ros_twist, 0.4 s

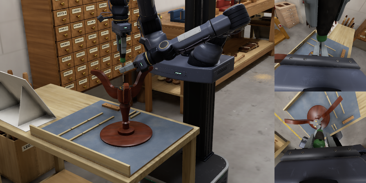R 532 -12 420, 1 0 -100, -48 -88 0, 41. L 532 -11 327, 42 -80 -42, -88 -47 1, 5. Base. Camera 1725 1027 848, -72 -58 -37, -62 79 -3

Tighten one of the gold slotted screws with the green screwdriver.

right_twist: {linear: {x: 0.007, y: 0.000, z: -0.001}, angular: {x: 0.00, y: 0.00, z: 2.09}}
right_gripper: {position: 0.041}
left_twist: {linear: {x: 0.000, y: -0.001, z: 0.000}, angular: {x: 0.00, y: 0.00, z: 0.00}}
left_gripper: {position: 0.000}
cmd_vel: {linear: {x: 0.000, y: 0.000}, angular: {z: 0.000}}
